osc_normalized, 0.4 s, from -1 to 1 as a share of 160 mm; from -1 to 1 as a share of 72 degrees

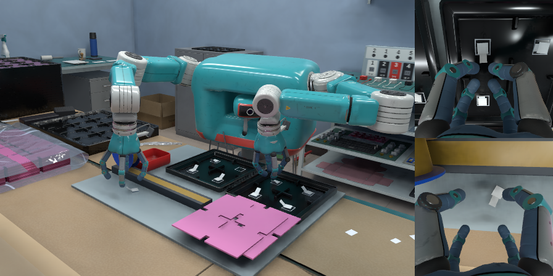R 599 -122 803, -2 -9 -100, 81 58 -7, 68, tips 0 -41 123, 41 0 124, 0 40 123, -41 0 123. L 362 206 808, -21 4 -98, -56 81 16, 22, tips 0 18 123, 18 0 123, 0 -17 123, -18 0 123. Base. Camera 1293 535 1219, -82 -48 -31, -51 86 2

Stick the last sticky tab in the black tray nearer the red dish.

[-0.008, 0.001, -0.096, 0.000, 0.000, 0.000, -0.08, 0.000, 0.000, 0.000, 0.000, 0.000, 0.000, 0.000, 0.000, 0.000, 0.000, 0.000, 0.000, 0.000, 0.000, 0.000, 0.000, 0.000, 0.000, 0.65, 0.000, 0.000, 0.000, 0.000, 0.000, 0.000, 0.000, 0.000, 0.000, 0.000, 0.000, 0.000, 0.000, 0.000, 0.000]
